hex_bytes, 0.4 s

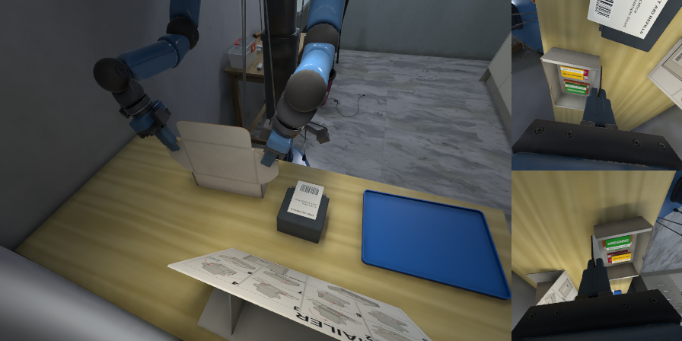R -268 447 510, 36 93 -9, 28 -1 96, 2. L -3 448 434, -35 93 12, -28 2 -96, 2. Base. Camera 635, -6 75 66, 100 7 0

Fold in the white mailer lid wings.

7EF85A8038FA7F8A76FEE7EF7AE80F7017F1589FF1800800800
